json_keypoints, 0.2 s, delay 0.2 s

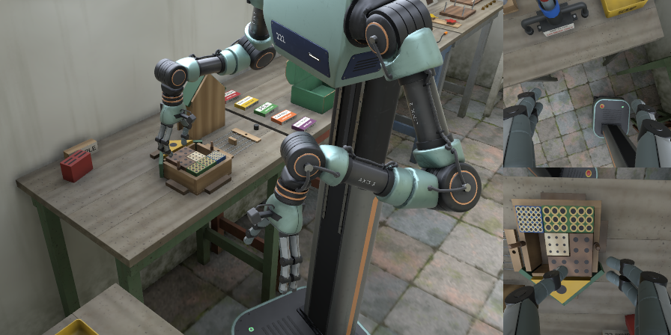R 310 -327 973, 0 0 -100, 91 42 0, 56, tips 0 -37 146, 12 36 147, -12 36 147. L 384 313 1080, 25 0 -97, 0 -100 0, 126, tips 0 75 145, 12 -74 147, -12 -74 147. Base. Camera 801 926 1801, -43 -71 -56, -86 50 3
{"right": {"points": [310.0, -327.5, 1092.9, 275.7, -343.1, 972.8, 344.4, -311.5, 972.9], "thumb": [0.0, -37.1, 145.9], "index": [11.5, 35.7, 146.7], "middle": [-11.5, 35.6, 146.7]}, "left": {"points": [353.4, 312.7, 1196.0, 383.9, 239.6, 1080.0, 383.9, 385.7, 1079.9], "thumb": [0.0, 75.1, 145.4], "index": [11.5, -74.1, 146.5], "middle": [-11.5, -74.1, 146.5]}, "base": [0.0, 0.0, 0.000]}

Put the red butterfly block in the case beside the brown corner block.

{"right": {"points": [312.2, -328.2, 1092.0, 277.9, -343.6, 972.0, 346.1, -312.3, 972.0], "thumb": [0.0, -36.9, 145.9], "index": [11.5, 35.1, 146.7], "middle": [-11.5, 35.3, 146.7]}, "left": {"points": [355.7, 311.9, 1195.5, 385.9, 238.8, 1079.4, 386.0, 384.9, 1079.3]}, "base": [18.3, -14.5, 0.183]}
